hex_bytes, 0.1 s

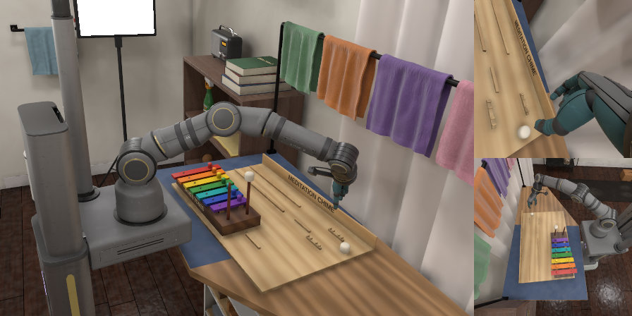R 322 660 1090, -1 100 0, 46 0 89, 26, tips 12 13 104, 12 66 105, 5 37 62. Base. Camera 838, 2 44 90, 100 -4 0

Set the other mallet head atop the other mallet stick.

7998138FC8087F9896ACD800800800800800800800800800800800800
